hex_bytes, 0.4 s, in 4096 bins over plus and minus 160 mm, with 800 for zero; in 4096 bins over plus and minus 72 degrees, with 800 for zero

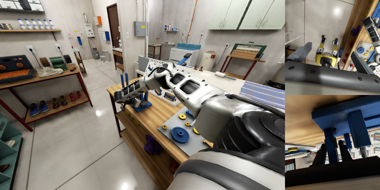R 8 431 539, 65 57 50, -61 0 79, 34. L -245 -40 180, 0 100 0, 77 0 64, 110. Base. Head -40 34. Camera 491, 0 56 83, 100 0 0

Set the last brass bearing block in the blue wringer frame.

7D77FC65C800800800B0F800800800800800800000800800800800800
